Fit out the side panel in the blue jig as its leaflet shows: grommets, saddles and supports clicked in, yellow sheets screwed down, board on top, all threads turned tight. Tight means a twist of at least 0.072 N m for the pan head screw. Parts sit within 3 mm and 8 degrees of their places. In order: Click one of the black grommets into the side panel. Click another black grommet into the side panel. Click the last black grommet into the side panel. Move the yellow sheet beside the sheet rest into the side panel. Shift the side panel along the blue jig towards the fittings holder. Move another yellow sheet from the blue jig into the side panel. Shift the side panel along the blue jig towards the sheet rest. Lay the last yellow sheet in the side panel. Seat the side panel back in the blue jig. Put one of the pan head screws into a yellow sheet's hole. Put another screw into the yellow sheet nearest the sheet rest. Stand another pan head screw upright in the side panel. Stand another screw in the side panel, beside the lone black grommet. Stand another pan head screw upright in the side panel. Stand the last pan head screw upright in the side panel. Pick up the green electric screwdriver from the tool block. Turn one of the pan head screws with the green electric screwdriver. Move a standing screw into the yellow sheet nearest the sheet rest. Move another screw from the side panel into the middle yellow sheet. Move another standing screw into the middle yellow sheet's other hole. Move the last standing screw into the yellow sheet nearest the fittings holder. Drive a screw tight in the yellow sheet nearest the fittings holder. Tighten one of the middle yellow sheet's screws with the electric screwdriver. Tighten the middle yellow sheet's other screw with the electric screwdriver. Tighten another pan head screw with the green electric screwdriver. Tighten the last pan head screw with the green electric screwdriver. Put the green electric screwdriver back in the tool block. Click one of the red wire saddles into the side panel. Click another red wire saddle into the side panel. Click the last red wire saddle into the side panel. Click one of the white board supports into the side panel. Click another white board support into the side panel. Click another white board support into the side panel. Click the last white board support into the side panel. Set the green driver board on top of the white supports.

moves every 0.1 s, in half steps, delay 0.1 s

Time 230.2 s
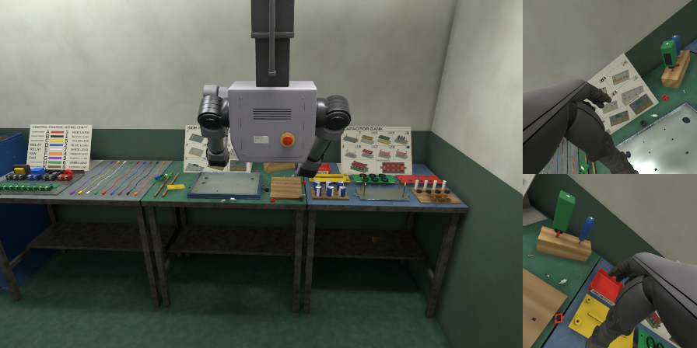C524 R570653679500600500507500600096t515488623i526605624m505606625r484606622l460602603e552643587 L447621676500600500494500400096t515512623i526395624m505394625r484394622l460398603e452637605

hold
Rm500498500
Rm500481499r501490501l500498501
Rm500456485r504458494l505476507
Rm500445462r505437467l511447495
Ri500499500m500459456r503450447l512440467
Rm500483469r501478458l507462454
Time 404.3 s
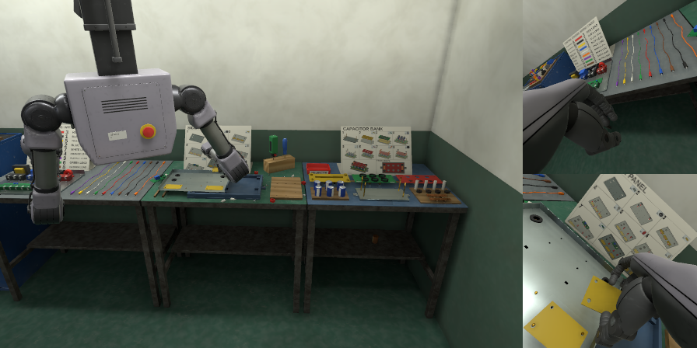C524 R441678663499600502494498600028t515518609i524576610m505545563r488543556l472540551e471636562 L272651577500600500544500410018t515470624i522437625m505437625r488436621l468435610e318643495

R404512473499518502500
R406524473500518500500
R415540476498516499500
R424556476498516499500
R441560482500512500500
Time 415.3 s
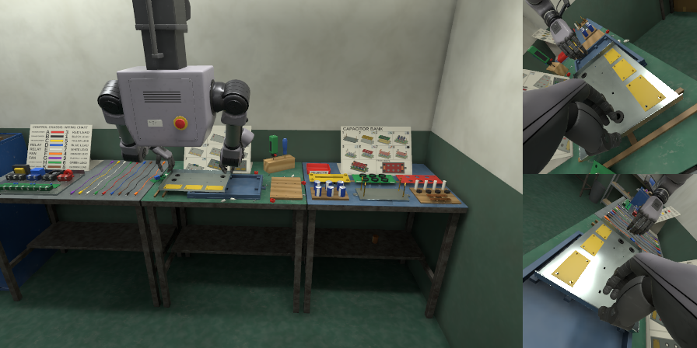C524 R455684671501600500400501509020t515529624i522564625m505564625r488565622l468566610e468632593 L365683677494600501400494507020t515471624i522436625m505436625r488436621l468434610e356629604

hold
hold
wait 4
R499500502
hold
hold
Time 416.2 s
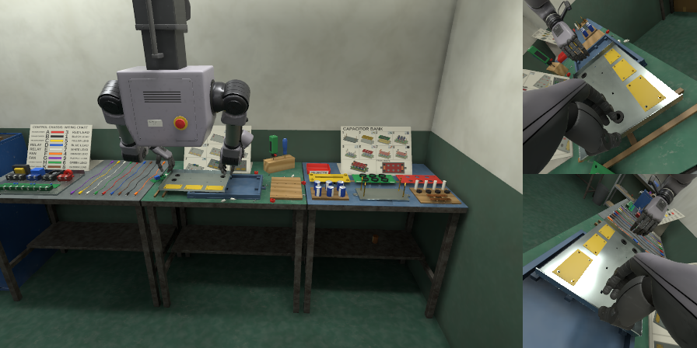C524 R454685671501600500400501507020t515529624i522564625m505564625r488565622l468566610e468631594 L365683677494600501400494507020t515471624i522436625m505436625r488436621l468434610e356629604

hold
R499512498 L500514500
R499526498499500498500 L500528500
R501530498 L501532498501500498500
R500528500 L498532499499500498500
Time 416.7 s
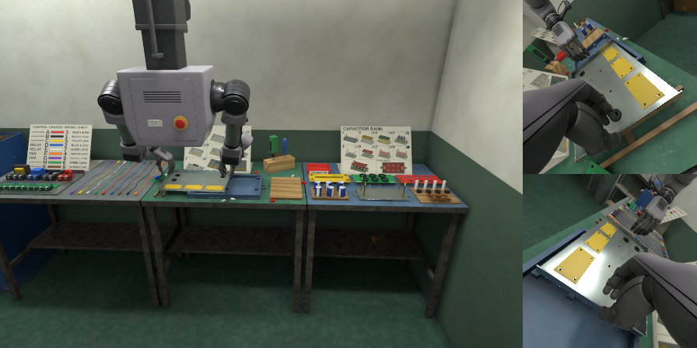C524 R454688671501600500400501507020t515529624i522564625m505564625r488565622l468566610e468631594 L365686677494600501400494507020t515471624i522436625m505436625r488436621l468434610e357629604

R500528500 L498532499
R500526500501500498500 L500528500
R500516500 L501518498
R500506500
R500500500
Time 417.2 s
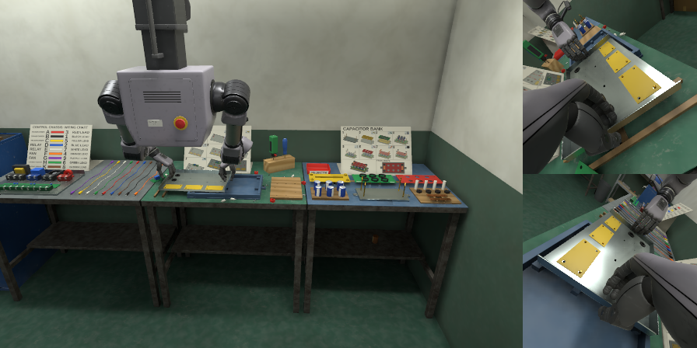C524 R454695671503600500400503507020t515529624i522564625m505564625r488565622l468566610e468630596 L365694677495600500400495507020t515471624i522436625m505436625r488436621l468434610e357628606

Rt500501500i500499500m500499500r500498500l501497500 Lt500499500i500502500m500502500r500501500l501503500
Rt500504500i500496500m500495500r500495500l501494500 Lt500495500i500505500m500505500r500504500l501506500
Rl501494500 Lm500505500l501507500
Rt500504500i500495500m500495500r500495500l501494500 Li499505500m500505500r500504500l501507499
Rt500503500i500495500m500495500r500495500l501494500 Lt500496500i499505500m500505500r500504500l501507499
Rt500503500i500495500m500495500r500495500l501494500 Lt500496500i499505500m500505500r500504500l501506500
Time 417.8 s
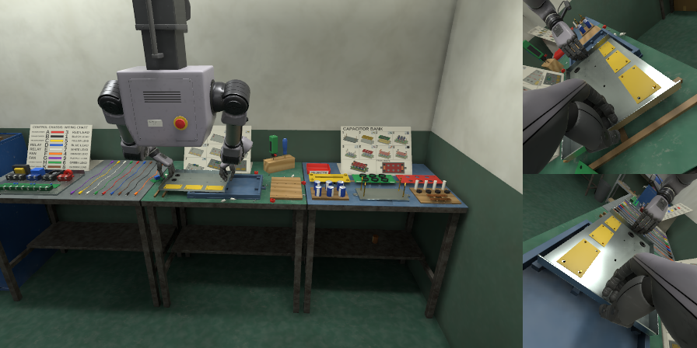C524 R454695671503600500400503507012t515533624i522560625m505559625r488560622l469559610e468630595 L365694677495600500400495507010t515466624i522441625m505441625r488440621l470442610e357628605

Rt500503500i500495500m500495500r500495500l501495500 Lt500496500i499506500m500505500r500504500
Rt500504500i500495500m500495500r500495500 Lt500496500i500505500m500505500r500504500
Rt500504500i500495500m500496500r500496500 Lt500496500i500501499m500501499r500504500
Rt500504501m500499500 Lt500496500m500500499r500504500
Rt500506498i500495498m500497498r500498499l500498500 Lt501492497i499508497m500504498r501506500l501503500
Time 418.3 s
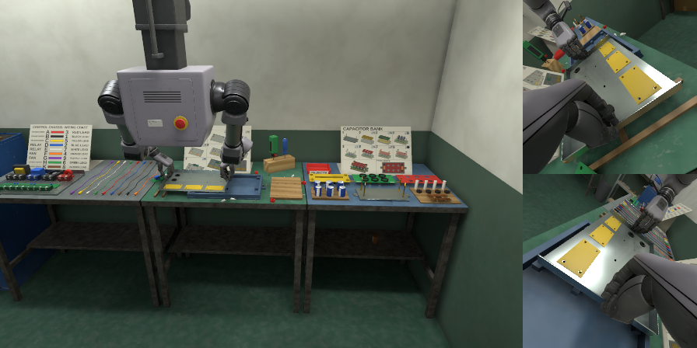C524 R454695671502600500400502507000t515538624i521553626m505553626r489553622l471553610e468630595 L365694677495600500400495507000t515461624i521446626m505446626r489446621l471447610e357628605

Rt503523489i499487494m500493496r500496498l501496500 Lt503476489i499518494m500510496r500503499l501504500
Rt505537478i498479489m500489494r500494497 Lt506463478i498525489m500514494r501507497
Rt507540474i498477487m500488493 Lt507460475i498526487m500514493r501508496
Rt507540475i498477487m500487493 Lt507460474i498526486r501507497
Rt507539476r500494497
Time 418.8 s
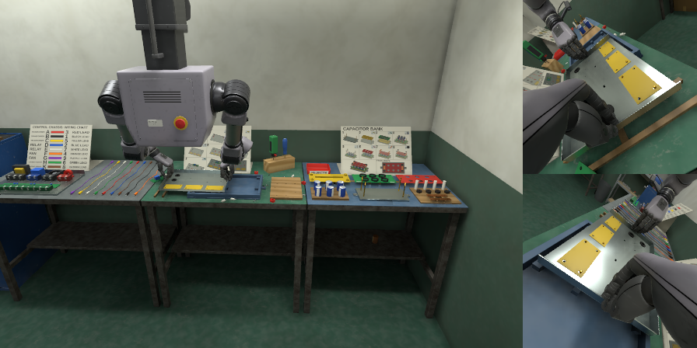C524 R454695671502600500400502507000t515541623i521551625m505552625r489552622l472549610e468630595 L365694677495600500400495507000t514459624i521448626m505448626r489448622l472451610e357628605

Lt508460475
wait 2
R499488502 L499490502500500500500
R501476502501500498500 L501482502501500498500
R510470503 L509474504
R524472502 L524474504
R548476500 L548476498
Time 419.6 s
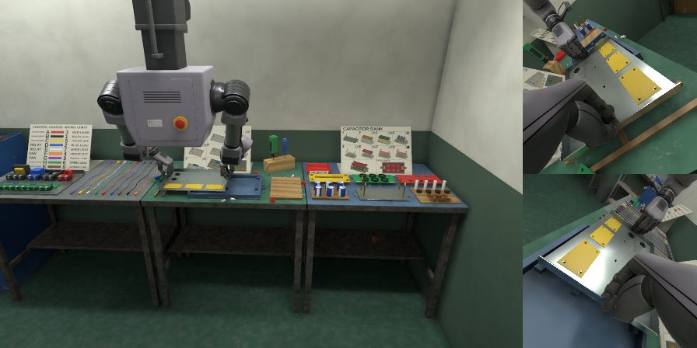C524 R454693670503600500400503506000t514541623i521551625m505552625r489552621l472548610e468631595 L365692676496600500400496507000t514459624i521448626m505448626r489448622l472451610e357629605

R567486495 L567484495
R574494495 L574490495
R572496494 L572492494501500502500
R571494496501500502500 L569490495
R572496494 L571492496499500502500
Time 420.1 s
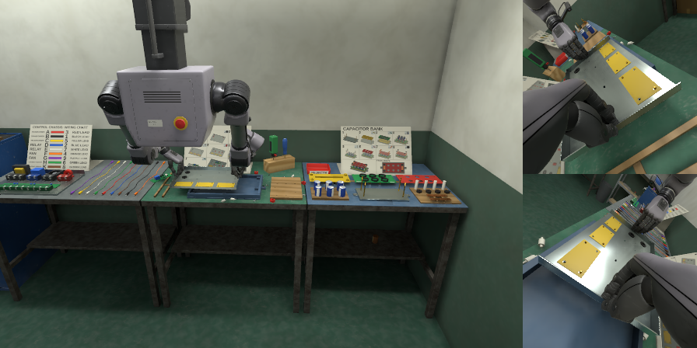C524 R472690669503600500400503506000t514541623i521551625m505552625r489552621l472548610e480632593 L383689675496600501400495507000t514459624i521448626m505448626r489448622l472451610e368632601

R574496495 L574492495
R572496494500502500500 L572490494
R567496495499502502500 L567490495501498502500r501508496
R561498495 L561494497
R541506500t508539475 L542504499499500502500
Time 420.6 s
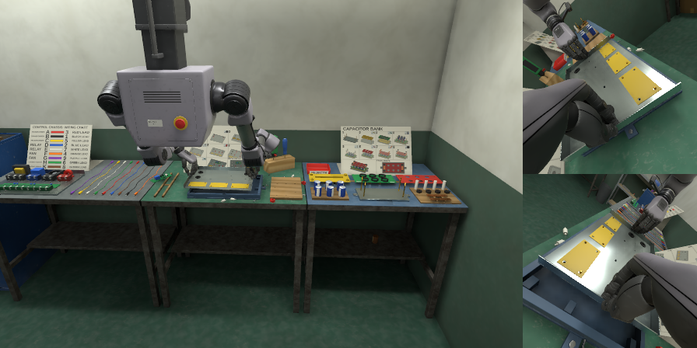C524 R491690666501600500400501507000t514541623i521551625m505552625r489552621l472548610e494632592 L402688672494600501400494507000t514459624i521449626m505448626r489448622l472451610e383632598

R518514501 L518512501
R501510502 L501508502
hold
hold
hold
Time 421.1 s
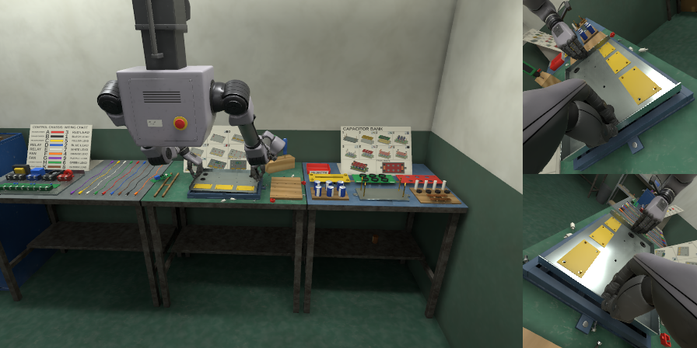C524 R496693665500600500400500506000t515541623i521551625m505552625r489552621l472548610e498630593 L408691672493600500400493507000t514459624i521449626m505448626r489448622l472451610e387631598

hold
hold
R501494504 L501494504
R500494506 L500494506
hold
hold
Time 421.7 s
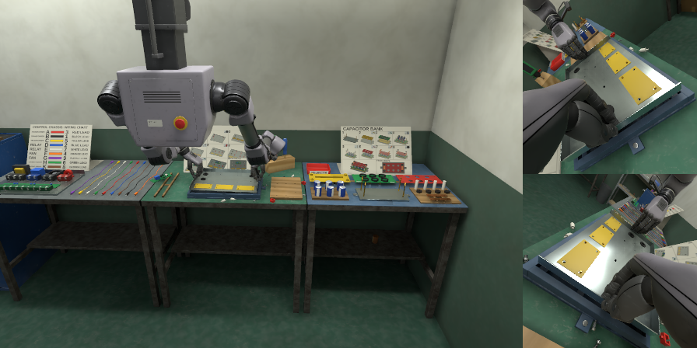C524 R497693666501600500400501506000t515541623i521551625m505552625r489552621l472548610e498630593 L408691672493600500400493507000t514459624i521449626m505448626r489448622l472451610e387631599

hold
R503496503 L502498501
R503498503498500499500 L502500501500498500500t509460475
R503500503 L502502501
R501502502 L501502502
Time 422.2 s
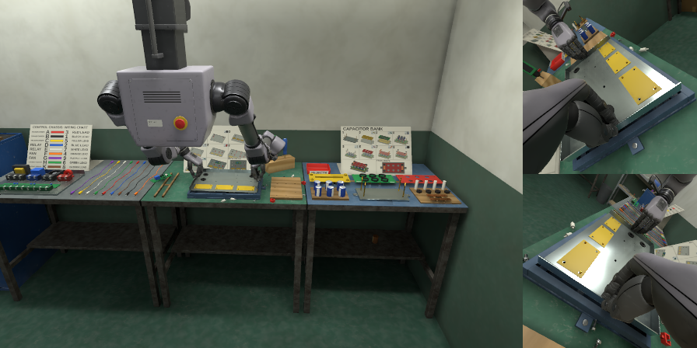C524 R497694666501600500400501506000t515541623i521551625m505552625r489552621l472548610e498630594 L408691672494600500400494507000t514459624i521449626m505448626r489448622l472451610e387631598

R501504502 L499502502
R501504502 L499502502
R503500503 L503500503
R506496502t509539476i498476487 L505498503
L505496503
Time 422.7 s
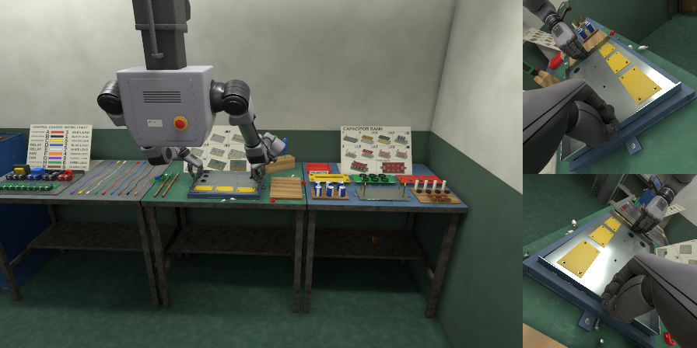C524 R497696666501600499400501506000t515541623i521551625m505552625r489552621l472548610e497629595 L408693671494600500400494507000t515459624i521449626m505448626r489448622l472451610e386631598

R505496503499500498500 L503498503498498499500
R503496503499500496500 L501504502499498498500
R501494502500502494500 L499510502501500496500
R501496502 L500510500501500496500
R502498501 L500504500
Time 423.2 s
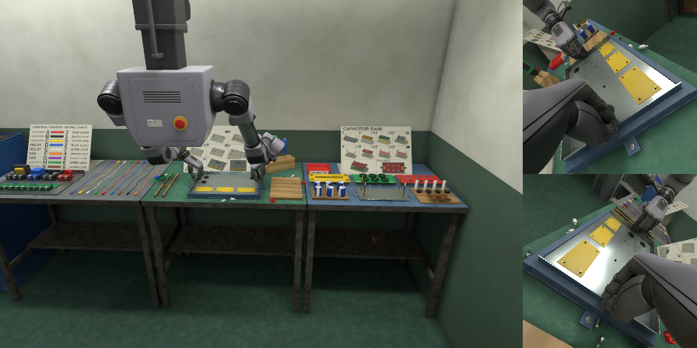C524 R497696666503600499400504506000t515541623i521551625m505552625r489552621l472548610e497629594 L408696671496600499400496507000t514459624i521449626m505448626r489448622l472451610e386631599

hold
hold
R501500502500500500500t506530484i499482491m500490495r500496498 L500502500500500500500t507469484i498519491m500510495r500506497
Rt502511496i499494497m500497498r500498499 Lt502489496i499507498m500503499r500502499
Rt500499500i500501500m500501500r500501500 L500502500t500501500i500499500m500499500r500499500
R502498501l500501500 Ll500499500
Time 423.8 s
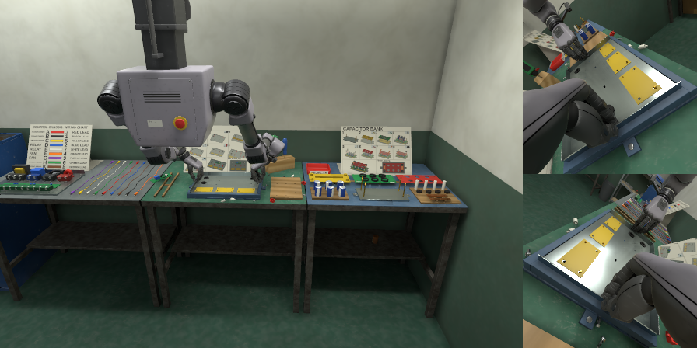C524 R497697666503600499400503506000t515540623i521551625m505552625r489552621l472548610e497629595 L408696671497600499400497507000t515459624i521449626m505448626r489448622l472451610e385631599

Rr500501500l500502500 Li500499500m500499500r500499500l500498500
Rt500500499i500500499m500500499r500501500 Lt500500499i500499500m500499500r500499500
Rt500498500i500502500m500503500r500503500l499504500 Lt500502500i500497500m500497500r500497500l499496500
Rt500493500i501508499m500508499r499507500l498508500 Lt500507500i501491499m500492499r499492500l498492500
Rt500491501i501511500m500510500r499509500l498511500 Lt500510500i501488499m500491499r499491500l497488501
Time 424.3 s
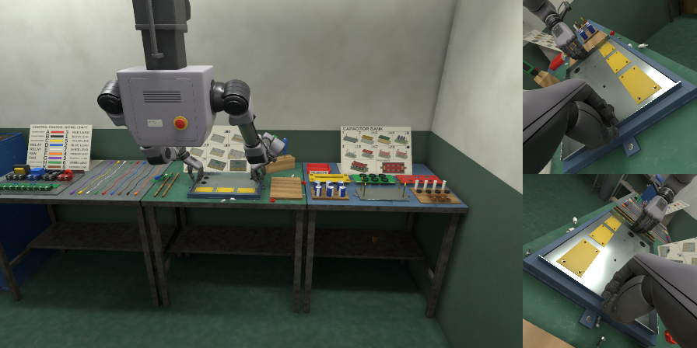C524 R497696666504600499400504506001t515538623i521554625m505554625r489554622l471550610e497629594 L408697671497600499400497507001t514462624i521446626m505446626r489446622l471450610e385631599

Rt500494501i501508500m500507500 Lt501511501i501492500m500493500l498492500
Ri500503501l499506500 Lt501505500i500497500l499494500
Rl499504500 Lt500500501i500501500l499496499
R500496500 L502496501t500497500
R500478500 L500476500
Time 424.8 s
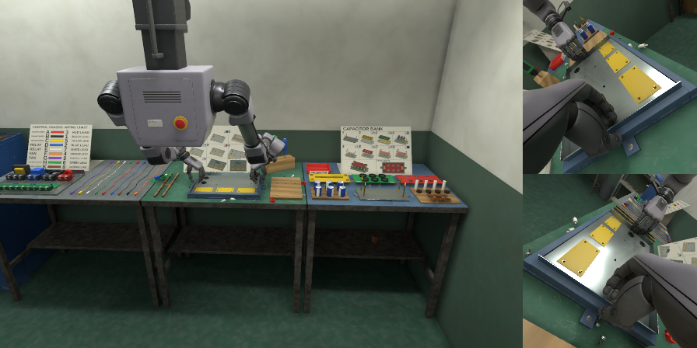C524 R498696666504600499400504506019t515530624i522564626m505564625r488563622l469563610e497629594 L408697671496600499400497507021t515472624i522436625m505436625r488437622l469437610e385631599

R500458500 L500456500
R500448500 L500448500
R500446500 L500446500
R500448500 L502450501
R498450499 L502452501
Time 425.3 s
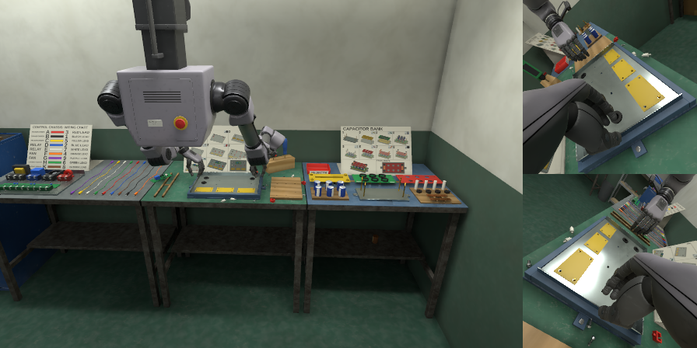C524 R498687666504600499400504506019t515530624i522563626m505564625r488564622l468564610e498631592 L408687671496600500400496507018t515470624i522437625m505436625r488437622l468435609e386632597

R500470500 L500470500
hold
hold
L500500500
hold
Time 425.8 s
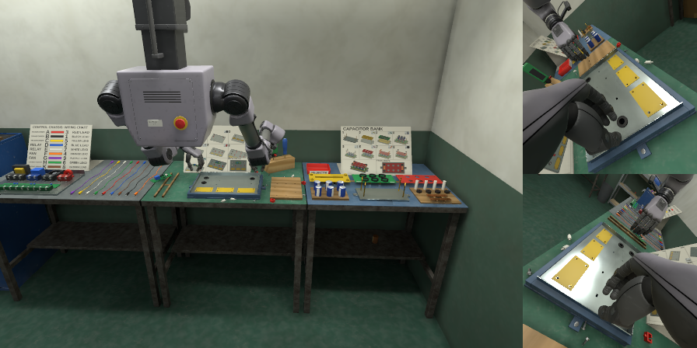C524 R497679666504600499400504506019t515530624i522563626m505564625r488564622l468564610e499631591 L408679671496600500400497507018t515470624i522437625m505436625r488437622l468435609e387632597

hold
hold
R501498498 L501500498
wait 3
L492482498500494500500
L485466496500486500500
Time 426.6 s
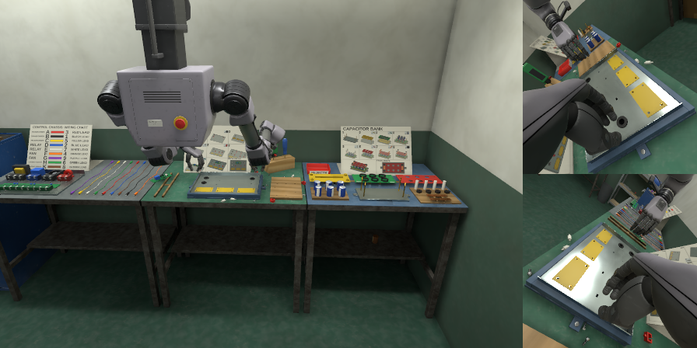C524 R498679666504600499400504506019t515530624i522563626m505564625r488564622l468564610e499631591 L408679671496600499400497507018t515470624i522437625m505436625r488437622l468435609e387632597

L470466494500476500500
L458476493500468500500
L454480492501464498500
L454480492501464498500
L454480492500464500500
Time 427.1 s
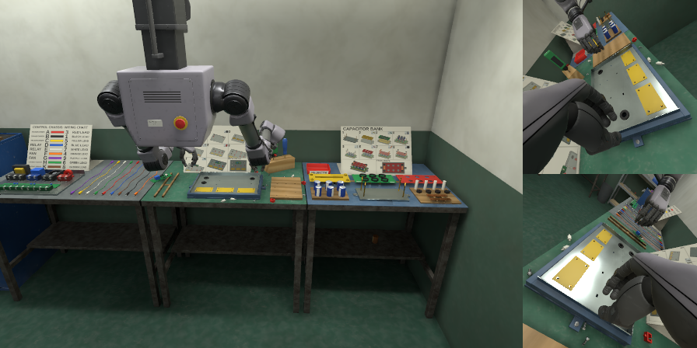C524 R497679666503600499400504506019t515530624i522563626m505564625r488564622l468564610e499631591 L400672670497600499402497483018t515470624i522437625m505436625r488437622l468435609e382636591

L457482491500464500500
L457482491500464500500
L456480493500464500500
L454480492500464500500
L456482493500466500500
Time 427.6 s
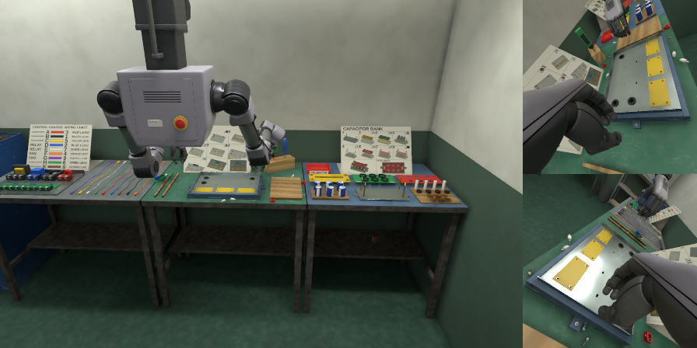C524 R498679666504600499400504506019t515530624i522563626m505564625r488564622l468564610e499631591 L388666667498600499413498450018t515470624i522437625m505436625r488437622l468435609e374641583

L454482492502464501500
L456482493502464501500
L457482491500464500500
L457480491500466500500
L454480492502464499500
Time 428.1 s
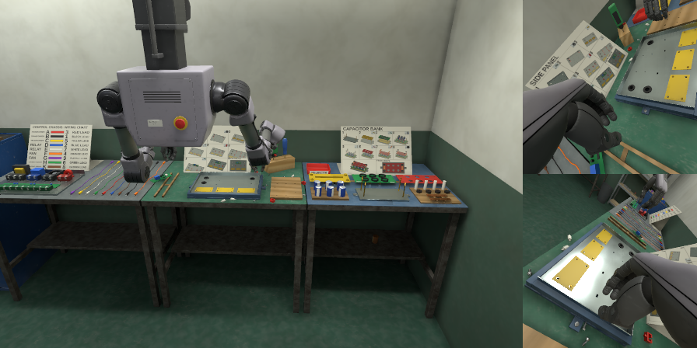C524 R498679665504600499400504506019t515530624i522563626m505564625r488564622l468564610e499631591 L376661665499600499435498424018t515470624i522437625m505436625r488437622l468435609e366643575

L456482493502464499500
L457482491500466500500
L456480493500466500500
L454480492500464500500
L455482490500464500500
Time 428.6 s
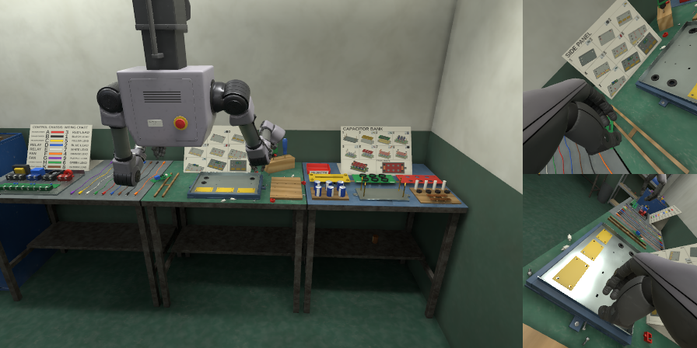C524 R498679666504600499400504506019t515530624i522563626m505564625r488564622l468564610e499631591 L363655663500600500464500407018t515470624i522437625m505436625r488437622l468435609e357643570

L457482491500464500500
L460482494500466500500
L474490497499480502500
L492496498
hold
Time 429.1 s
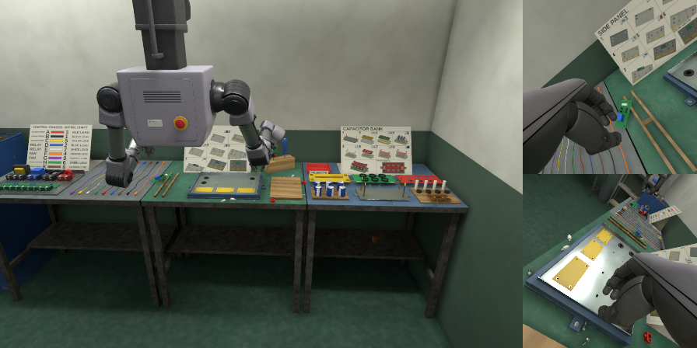C524 R497679666503600499400504506019t515530624i522563626m505564625r488564622l468564610e499631591 L353651661500600500494500400018t515470624i522437625m505436625r488437622l468435609e351643567

hold
hold
Rt500496501i501506501m500496498r500499499
Rt500483502i502520502m500485486r501489493l501495498
Rt500469501i503532501m500480468r502477475l504480487
Rt500464498i503533498m500487460r501477455l505474470
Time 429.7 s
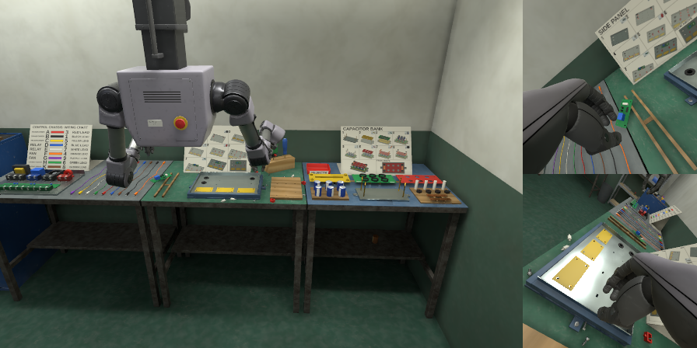C524 R498679666504600499400504506021t515528625i522567626m505561624r488562621l468564610e499631591 L353651661500600500494500400018t515470624i522437625m505436625r488437622l468435609e351643567

Rt500474496i502522496m500497468r500490456l503481456
Rm500500483r499500472l501494466
Ri500503499m500499492l500500484
Rl500500495
Rr500500499l500501497
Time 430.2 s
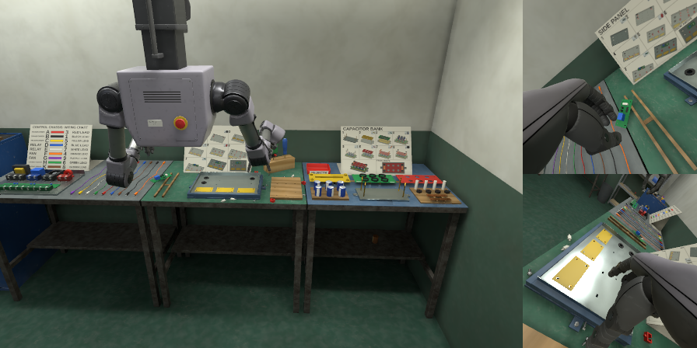C524 R498679666504600499400504506071t515489623i526605624m505544576r489540567l473537562e499631591 L353651661500600500494500400018t515470624i522437625m505436625r488437622l468435609e351643567

Rt500499500l500501498
hold
hold
hold
hold
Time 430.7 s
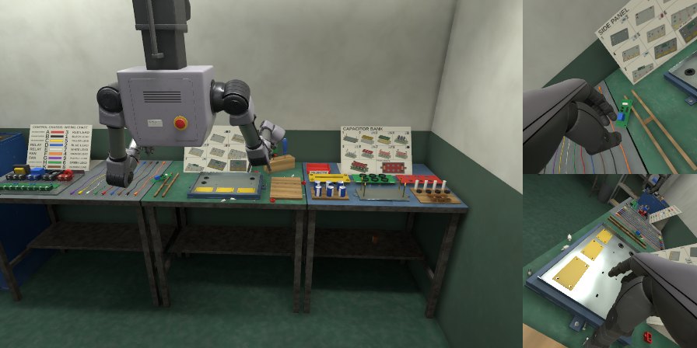C524 R498679666504600499400504506072t515488623i526605625m505543574r489540566l473538559e499631591 L353651661500600500494500400018t515470624i522437625m505436625r488437622l468435609e351643567

B500501501
B505505511
B514512527
R495500505 L495498505 B524520544
B529526556
B531528561
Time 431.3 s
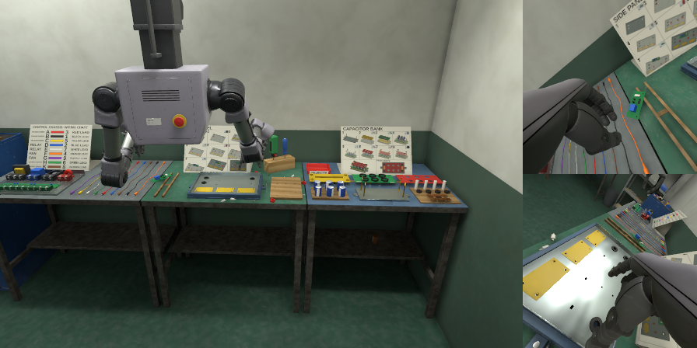C524 R480679680504600499400504497072t515488623i526605625m505543574r489540566l473538559e491631602 L336651661500600500503500400018t515470624i522437625m505436625r488437622l468435609e345643568

B529526557
B523520544
B514512528
hold
hold
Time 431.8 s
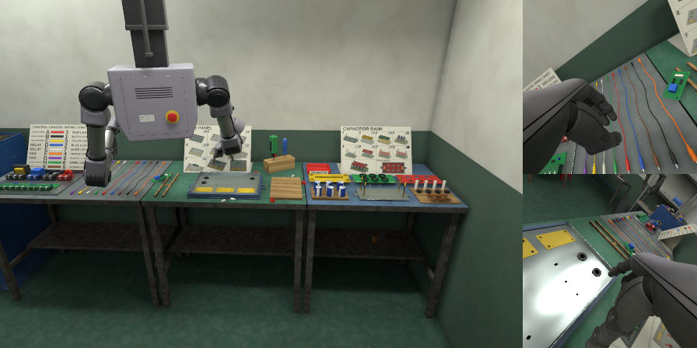C524 R445679700504600500402504480072t515488623i526605625m505543574r489540566l473538559e466631628 L306650658500600500519500402018t515470624i522437625m505436625r488437622l468435609e329643567

hold
hold
hold
hold
hold
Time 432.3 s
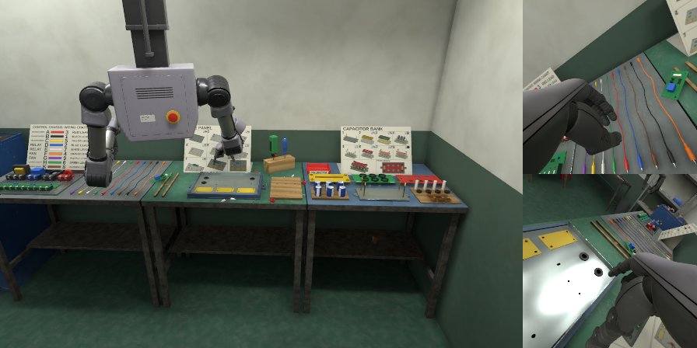C524 R446679699504600500402504480072t515488623i526605625m505543574r489540566l473538559e466631628 L307651657500600500519500402018t515470624i522437625m505436625r488437622l468435609e330643567

hold
R516490500500516500500t500501500i499496501
R533484500502532501500t500504501i499493501
R542486499502538501500t500507502i499490501
R538490498502538501500t500509501i499490500
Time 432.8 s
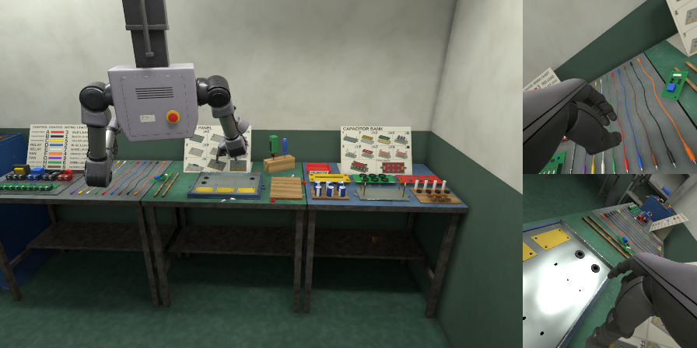C524 R449677699504600500400504492068t515489623i525601626m505543574r489540566l473538559e471632625 L307651658500600500519500402018t515470624i522437625m505436625r488437622l468435609e330643567

R535494499501538502500t500511500i499490497
R539496500501538502500t500511497i499490492
R539496500502536501500t500510493i499490489
R537498499502536501500t500510489i499491487
R537500499502538501500t500510487i499491492
